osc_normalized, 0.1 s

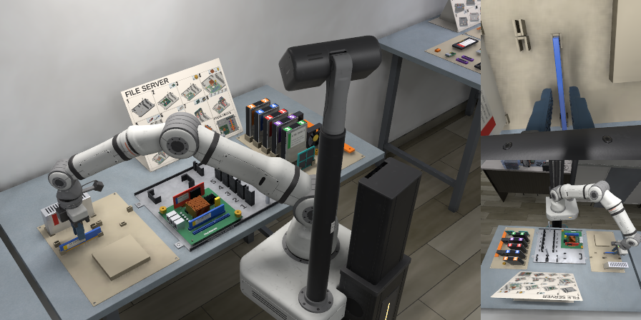R 599 434 47, 0 0 -100, -99 12 0, 20. Base. Camera -610 945 1208, 57 -57 -59, -71 -70 -1

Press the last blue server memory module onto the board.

[-0.001, -0.001, -0.041, 0.000, 0.000, 0.000, 0.63, 0.000, 0.000, 0.000]
